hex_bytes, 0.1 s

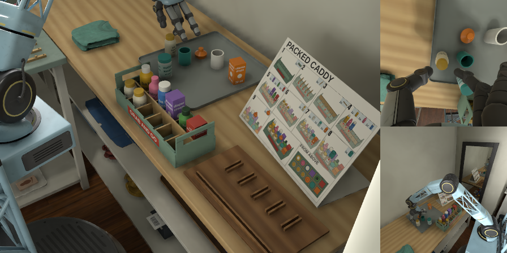R -78 845 1510, 3 100 -2, 64 -3 -77, 50, tips 0 -38 175, 30 125 157, 0 35 178, -30 125 157. Base. Camera 1778, 0 67 75, 100 0 0

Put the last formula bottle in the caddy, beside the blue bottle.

8017FC829800800800AC2800800800800800800800800800800800800800800800
